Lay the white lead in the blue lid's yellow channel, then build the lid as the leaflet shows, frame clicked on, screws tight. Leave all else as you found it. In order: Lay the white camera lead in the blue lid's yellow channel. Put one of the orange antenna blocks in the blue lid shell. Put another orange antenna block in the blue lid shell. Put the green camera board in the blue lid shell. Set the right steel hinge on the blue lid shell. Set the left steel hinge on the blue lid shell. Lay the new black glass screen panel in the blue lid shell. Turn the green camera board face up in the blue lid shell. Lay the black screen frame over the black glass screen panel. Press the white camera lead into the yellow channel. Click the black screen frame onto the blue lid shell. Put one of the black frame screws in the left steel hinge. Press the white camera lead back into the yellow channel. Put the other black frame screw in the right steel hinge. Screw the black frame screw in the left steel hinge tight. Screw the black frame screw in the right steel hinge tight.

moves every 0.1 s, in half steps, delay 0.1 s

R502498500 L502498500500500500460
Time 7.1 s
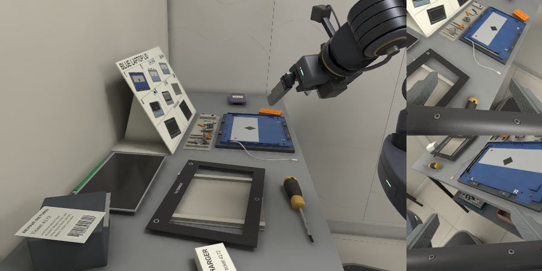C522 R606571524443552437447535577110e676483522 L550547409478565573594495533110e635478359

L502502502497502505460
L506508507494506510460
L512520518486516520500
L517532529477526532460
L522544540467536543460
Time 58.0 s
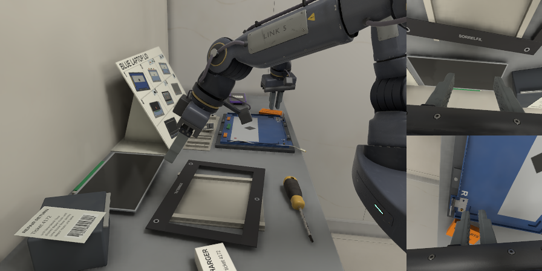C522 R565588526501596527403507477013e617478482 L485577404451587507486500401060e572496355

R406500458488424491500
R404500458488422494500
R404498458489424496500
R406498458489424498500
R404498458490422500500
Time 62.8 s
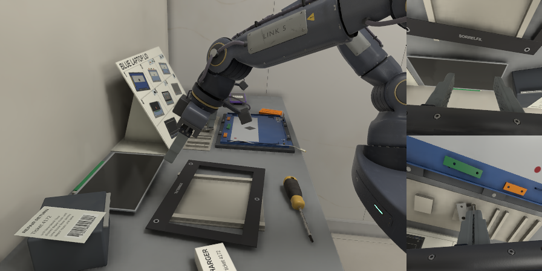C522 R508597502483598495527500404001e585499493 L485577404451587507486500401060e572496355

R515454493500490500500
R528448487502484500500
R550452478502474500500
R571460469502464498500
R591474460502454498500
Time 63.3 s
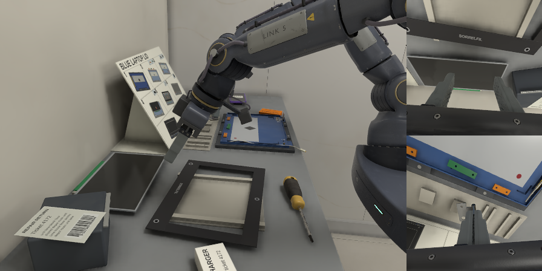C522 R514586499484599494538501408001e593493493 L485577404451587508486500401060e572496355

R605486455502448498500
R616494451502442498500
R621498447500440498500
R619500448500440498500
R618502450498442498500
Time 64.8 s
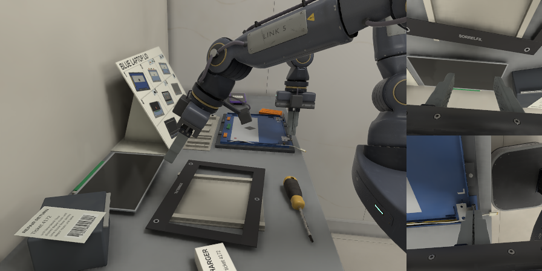C522 R570594474497598482599500486001e626480494 L485577404451587508486500401060e572496355

hold
hold
hold
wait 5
R500500502502498500500
R501502506
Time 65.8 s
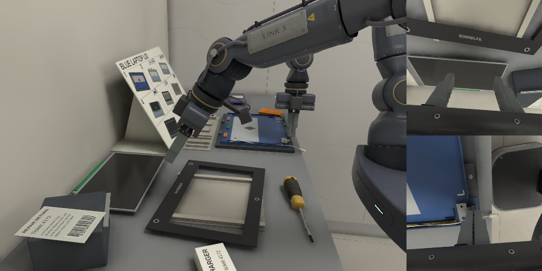C522 R570595474497598482599500486001e626480494 L485577404451587508486500401060e572496355

R501502506
R503502503502500500500
R502502500
R502502498
R501502496
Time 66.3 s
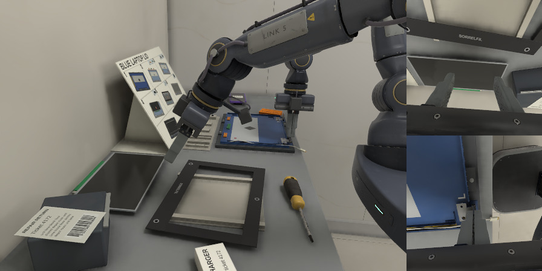C522 R570595475498599484599500486001e625480494 L485577404451587508486500401060e572496355

R502502498
R502502498
R502504500
hold
hold
hold
R502500500
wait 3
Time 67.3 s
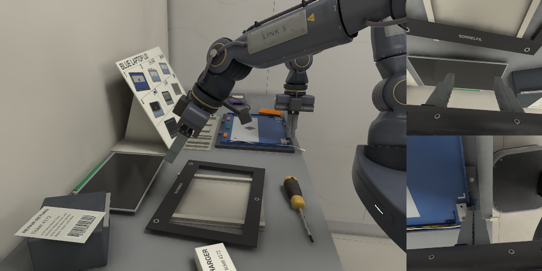C522 R570596475498599484599500486001e624481495 L485577404451587508486500401060e572496355

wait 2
R504500501
hold
R502502500
hold
R500502500
hold
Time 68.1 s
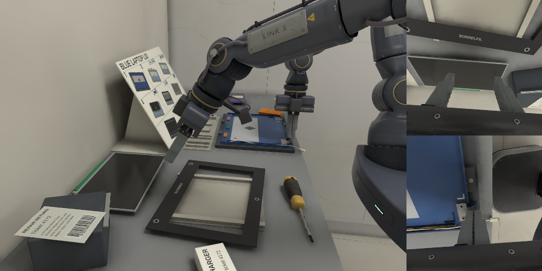C522 R571596475498599484599500486001e624481495 L485577404451587508486500401060e572496355

R502500500
hold
hold
hold
R502500500500500500512
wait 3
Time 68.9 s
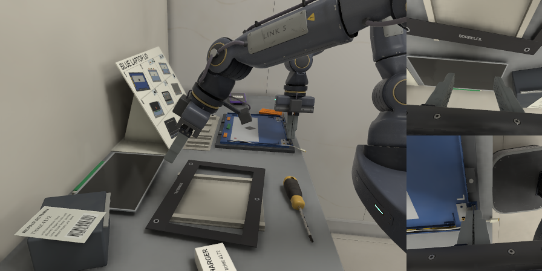C522 R571597475498599484599500486001e624481495 L485577404451587508486500401060e572496355

hold
R502496498
R500492498
R498480498500502500500 L495500497
R493470495500504502500 L487504495502498500515
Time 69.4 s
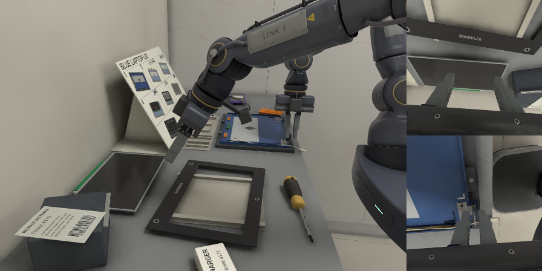C522 R570596475498599484599500486013e624481495 L485577404451587508486500401060e572496355

R475464487501514504500 L473508488502494502500
R451464476501528506540 L460510485502490502500
R420474465502542508540 L444516480504488501500
R395484452502554510540 L435518476506486501500
R377492446501560514540 L431520475507486503500
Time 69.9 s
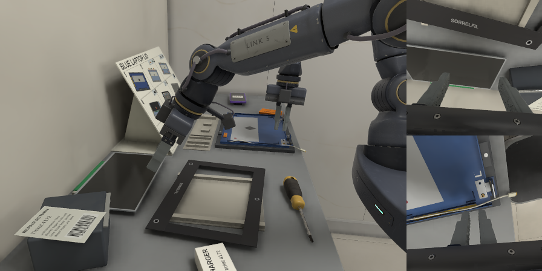C522 R557588470490599487593505464013e624480493 L475580400450586506493503400075e567501356

R370496444498564517540 L433518476505488503500
R368498442494566518540e412514438 L438518479505488503500
R370498444492564518540 L445518484504490501500
R370496444490562521540 L451518491
R366496443488562521532 L455518494500498502500
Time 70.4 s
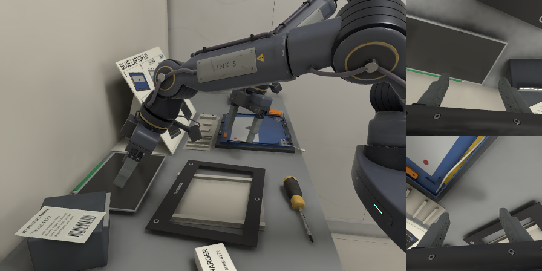C522 R524587456471596494559513420083e602483481 L458586396449586505503507400075e558513359

R366496443485562522500 L460518497500498502500
R371496446483560522500 L465516500
R371496446481558523500 L469516501
R371496448481556523500 L474514502
R381498458482548521500 L482510500
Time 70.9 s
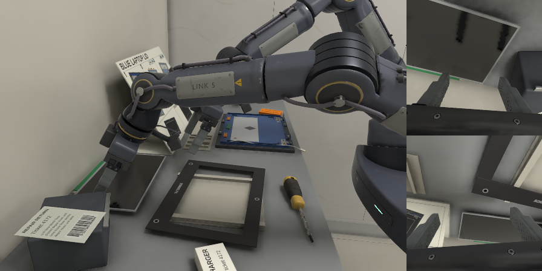C522 R489587441453588502508506400108e584493459 L448591395448585505504508400075e551525363

R396500468484536518500 L490504500
R413506487489524513500 L496500501
R428510500494512508500
R437514510
R443514511
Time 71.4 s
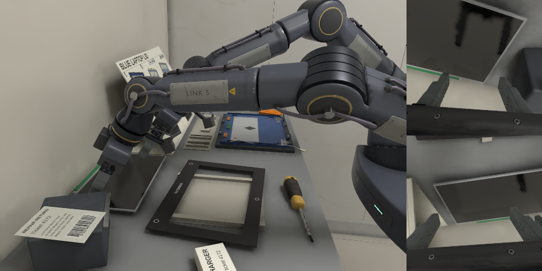C522 R466588435445583505484496401108e571509447 L446592395448585505504508400075e550530365

R447514510
R453510509
R467508508
R479504507
R492500502
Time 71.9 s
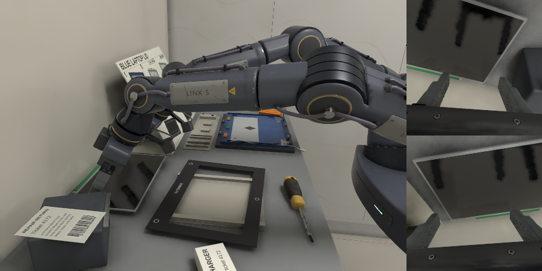C522 R453592438444583505484495401108e562524448 L446592395448585505504508400075e550530365

R498498500
hold
hold
R502498502
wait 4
L504498501
hold
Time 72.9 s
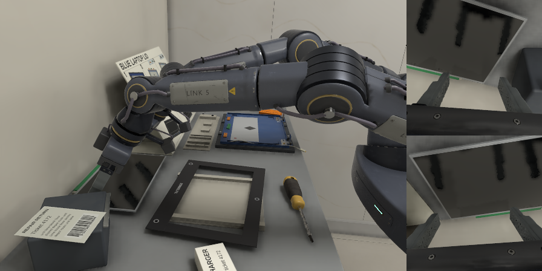C522 R452592438444583505484495401108e561527449 L446592395448585505504508400075e550530365

hold
hold
R503504503500502500500 L502502500
R503510505 L502508500
R502518508 L500520500
R502522510 L500526498500502500500
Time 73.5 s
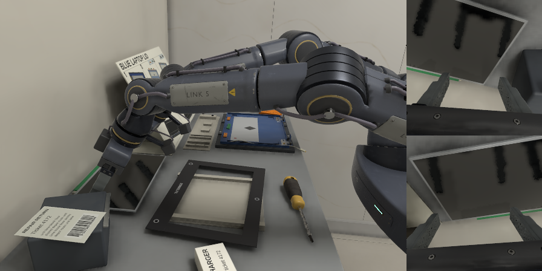C522 R452594438444583506483495402108e561527449 L446593395448585505504508400075e550530365

R502522508 L502524498
R501518506500502500500 L502518500
R502514502 L502512502
R502510500 L502508502
R503504497 L505502503
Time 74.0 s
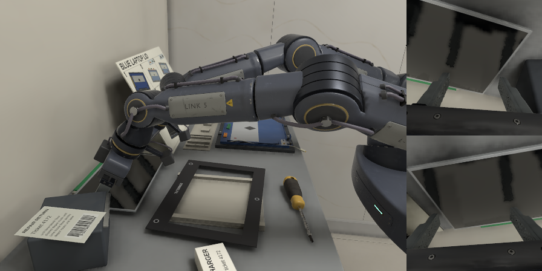C522 R452599440445583506482495402108e560529449 L445599395448585505503508400075e549533365

L505500505
R503498497 L503498505
R501498496 L503498505
R500498492 L504498507
R502498491 L504498509
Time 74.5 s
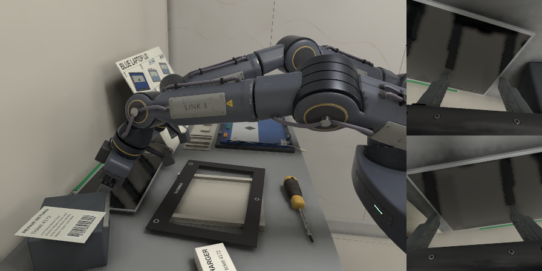C522 R452599439445583506482496402108e560530448 L446599396448585505503508400075e549533366

R502496491 L505498511
R502496489
R502496489 L505496511
hold
hold
L505498511
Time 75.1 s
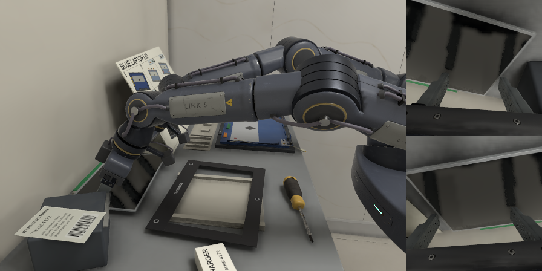C522 R452599439445583507482497402109e560531448 L446599396448585504504507400076e549533366

hold
L505496511
R504494489 L505494511
R504490489 L505490511
R502484489 L505486511
R502476489 L505478511
R504470489 L507472511
R506464488 L507466511
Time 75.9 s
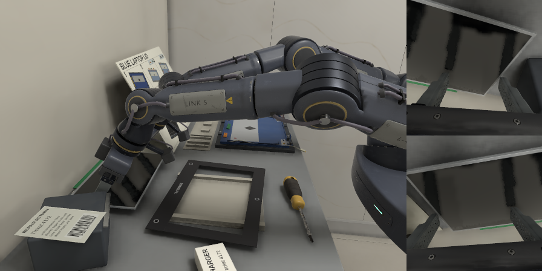C522 R452597439445583508482497402109e560530448 L446597396448585504504507400076e549533367

R506462488 L509462510
R509464488 L513464511
R518468488 L519468510
R526474488 L529476510
R531482485 L535482508502502500500
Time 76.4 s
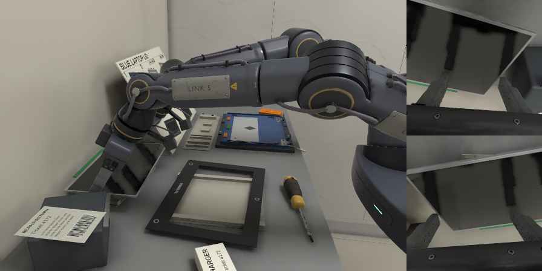C522 R453590439445583507482497402109e562525448 L447590396448585504504507400076e551527366

R539490483 L541490507e515466476
R543494484 L545494506
R549494482 L550494505
R553494482 L555494506
R560496482496500501500 L559496505
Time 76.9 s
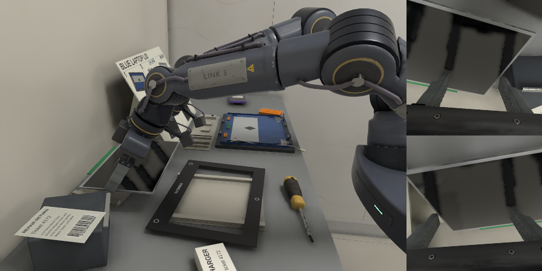C522 R463588437445583508482497402109e569513447 L457588395448585504503506400076e556517359

R564496483 L563496506504502499500
R569496486496502501500 L566496509504504499500
R572494490498504500500 L567496513502508500500
R574496493498508500500 L566496520502510500500
R580496498498510500500 L567496524502512500500
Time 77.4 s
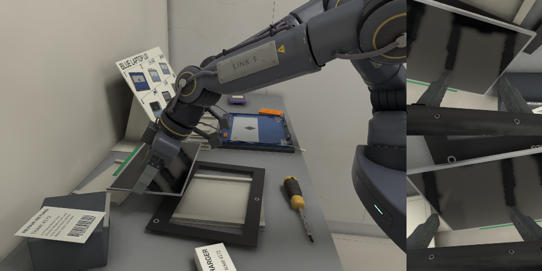C522 R479588436445583508479496402109e579501444 L471588394448586505501506400076e564505355

R582496502498512500500 L566496530504514499500
R583494505498514500500 L565498534504518499500
R586496509496516501500 L566496538504520499500
R585496511497518503500 L565496542502520500500
R582496518498520502500 L561496550502522502500e517486492
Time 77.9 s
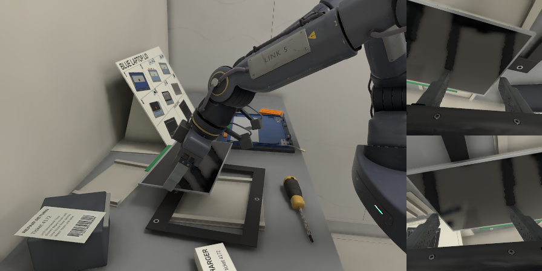C522 R499588439446583515468496405109e593491437 L487588398450586511489506401076e571497353

R579496521498520500500 L556496555504524499500
R578496527498524500500 L550496564504526499500
R576496534498528502500 L546496576504530499500
R573496543498530502500 L543496587504534499500
R570496544497530503500 L540498591504534499500
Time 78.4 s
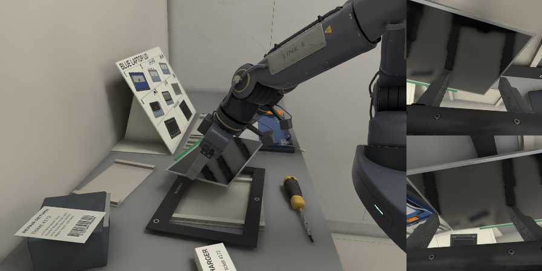C522 R520588448451583527448497415109e607487429 L499588410453586521468506405076e574494352

R566496546497532503500 L538498596504536499500
R564496545498532502500 L538496596504534499500
R563496543498532502500 L540496595504534499500
R561496543498532502500 L543496597502534500500
R557496544498532502500 L541498597502534498500
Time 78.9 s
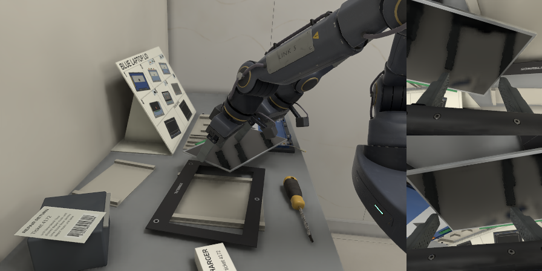C522 R538588461460583540426496433109e617485424 L507588431461585534443506418076e570498356

R549496544498530502500 L538498596503534497500
R543496545498528502500 L537498596503532497500e467538528
R537496547497526503500 L534496595503530497500e469538534
R534496550498526502500 L532496595502528498500e471538542
R528496551499524504500 L531496598502526498500e472540549
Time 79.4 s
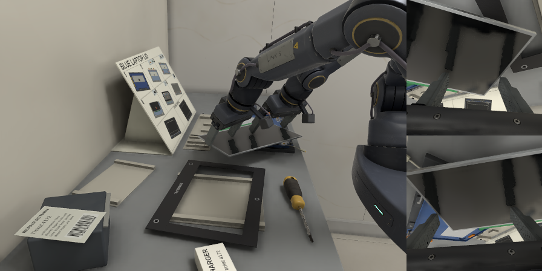C522 R552588474472583549411497455109e621485423 L514588453472586543423506437076e563506364

R524498552499524504500 L528498596502526498500
R522496550499524504500 L528498594503526497500
R522496550498522502500 L530498594503526497500
R522496550498522502500 L529498592502524498500
R520496551501522504500 L531498589502524498500
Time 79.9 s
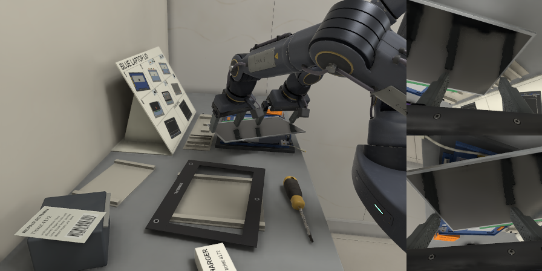C522 R560588488484583553403497475109e618485425 L519588475482586548411507455076e557516377

R517496547501522504500 L530498587502524498500
R517498545501520504500 L529498584502522498500
R513500540499518504500 L530500575502520498500
R510506535501514504500 L526506562502518498500
R504510526500512502500 L523512548502514498500
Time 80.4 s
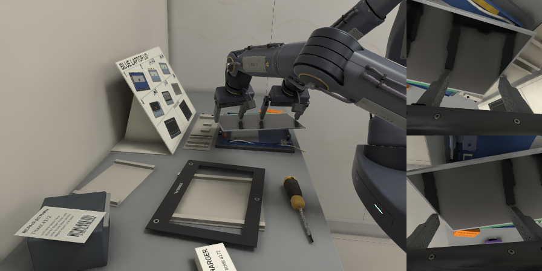C522 R566588500494583556400496494109e612485428 L523588496491586550404506472076e558526394

R500514516500508502500 L520516534502510498500
R498516511 L518518523
R497516505 L515518513502504498500
R494514499501500504500 L513516505
R493510497 L511512502
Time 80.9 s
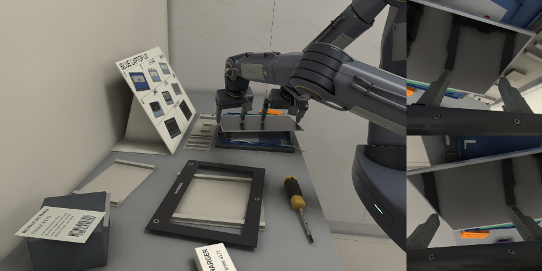C522 R568592505498583556400497501109e605488429 L525592504495586551402507479076e559532402

R491506498 L513508501
hold
hold
hold
R491500496 L511502502
R491502496 L511504502
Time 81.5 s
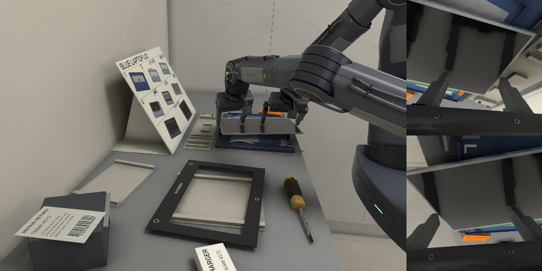C522 R569594505498583556400497502109e603489429 L525594504495585552402506480076e559533402

R493506497 L513508501
R493510497 L513510501
R493510497 L512510499
R493506497 L510506500
R495500497 L508502500
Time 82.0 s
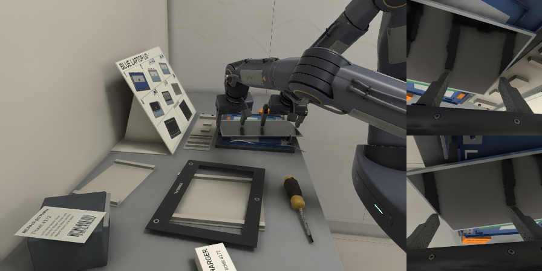C522 R569597505498583556400497502109e600490428 L525597504495585552402506480076e558534402

R500498498
R502498498 L506500501
R503498497 L502500500
R506496499 L500498500
R508494498 L498494498
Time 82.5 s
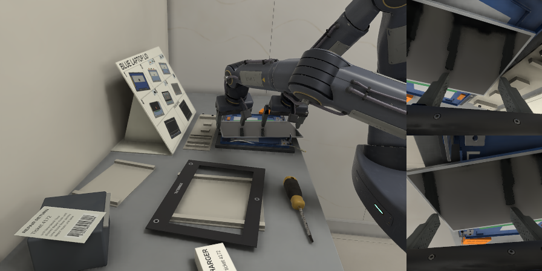C522 R569597505497583556400496501108e601490428 L525597504496586552402507480075e558535402

R508482500e521484510 L498484498
R506466501500498500500e535476517 L499470496
R499454506495488495500e545464535 L505456493497492497500
R489454515491474488462e543458562 L512452483494482493495
R474466531483450479500 L525462466487460487500e513450485
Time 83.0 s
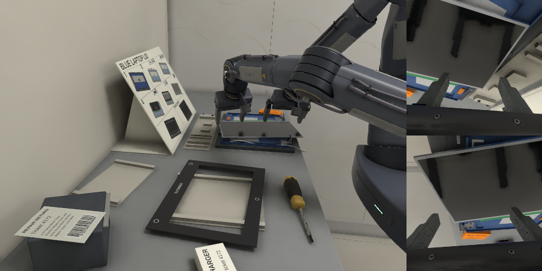C522 R570591505496583555400496498108e608485432 L525592503496586551403508478075e559533402

R465480543477428472500 L536476444479440482500
R460492548478418474500 L543486439478430483500
R460494548479416478500 L545492436478426485500
R461492544482418484500 L543494437480428486500
R463490543485418489500 L541494437481428490500
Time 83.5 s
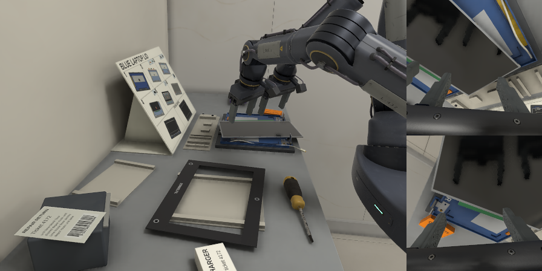C522 R561587515487593534419510442079e617476470 L533586491487594533427513433070e565516399

R464490541486420493500 L539494440485430495500
R464492541487420497500 L542492441485428499500
R464492541488420501500 L542492441486430501500e541462507
R471494535491432504500 L535492449491440504500
R478496528493448506500 L526494461493454506500
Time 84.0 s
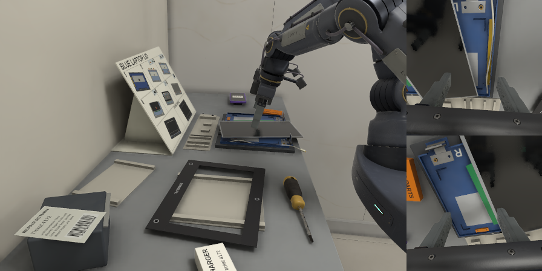C522 R551585527478597508478503403070e618480490 L543585476477597508481503402070e577503400

R489496515497468505500 L515496476497472503500
L508498488498488500500
L503498495
hold
hold
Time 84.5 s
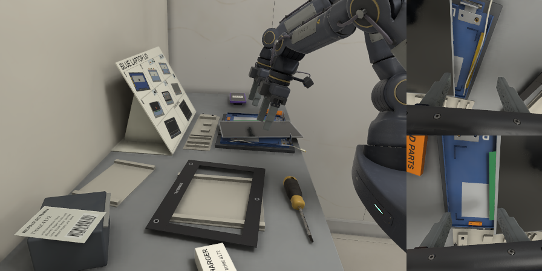C522 R548584531474597499503500400070e616482494 L547584470474597499504500400070e581499400

R502500498
R501498494 L501498496 B500499500
R500498492 L500498492 B500497500
R500498490500498500500 L501498487 B500496500
R499498488 L501500487 B500495499
